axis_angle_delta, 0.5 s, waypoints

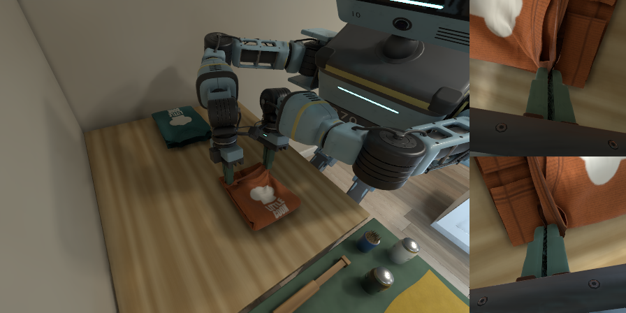R 526 -151 42, 4 26 -96, 20 94 27, 2. L 385 -122 43, 16 23 -96, -18 -95 -25, 3. Base. Camera 824 160 536, -52 -52 -68, -75 65 8

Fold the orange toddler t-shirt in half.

right position: -0.3 -1.1 -0.6; rotation: -1.00 0.00 0.00 2.5; gripper: 2.1
left position: -0.1 -0.7 -0.6; rotation: -0.99 0.12 0.00 2.5; gripper: 1.9
base: 0.0 0.0 0.0
